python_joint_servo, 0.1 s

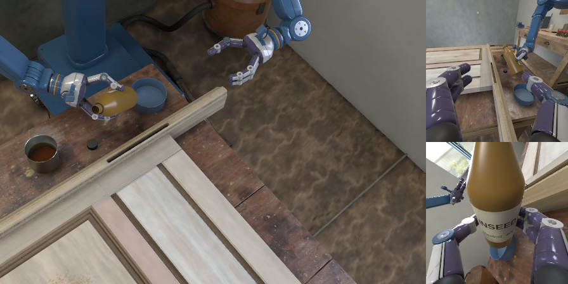R joints 122 72 117 76 -51 -46, 485 -266 136, 74 66 -12, 34 -52 -78, 55, tips 0 -35 145, 12 36 146, -12 37 146. L joints 111 -1 62 77 -89 -46, 623 -13 260, -16 -97 -18, -98 17 -6, 90, tips 0 54 145, 12 -53 147, -12 -53 147. Torso joints 672. Camera 1160 -731 1315, -30 43 -85, 65 75 15
right.servo_j([2.126, 1.260, 2.042, 1.328, -0.882, -0.796])
right.gripper.move(0.055)
right.move_thumb(0.000, -0.035, 0.145)
right.move_index(0.012, 0.036, 0.146)
right.move_middle(-0.012, 0.037, 0.146)
left.servo_j([1.931, -0.021, 1.076, 1.347, -1.560, -0.808])
left.gripper.move(0.090)
left.move_thumb(0.000, 0.054, 0.145)
left.move_index(0.012, -0.053, 0.147)
left.move_middle(-0.012, -0.053, 0.147)
torso.move(0.672)

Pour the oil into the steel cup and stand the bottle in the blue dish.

right.servo_j([2.190, 1.097, 2.030, 1.104, -0.794, -0.858])
right.gripper.move(0.040)
right.move_thumb(0.000, 0.002, 0.130)
right.move_index(0.012, 0.004, 0.137)
right.move_middle(-0.012, 0.005, 0.138)
